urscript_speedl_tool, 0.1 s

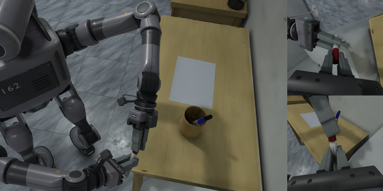R 8 813 281, 75 44 50, 65 -30 -70, 15. L 25 769 311, -13 67 -73, 65 61 45, 17. Camera 1014, 5 83 55, 100 -6 0

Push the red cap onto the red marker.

speedl(in_tool([0.000, 0.000, 0.000, 0.00, 0.00, 0.00]), a=5) # right
rq_move(255) # right
speedl(in_tool([0.004, -0.001, 0.022, 0.00, 0.00, 0.00]), a=5) # left
rq_move(254) # left
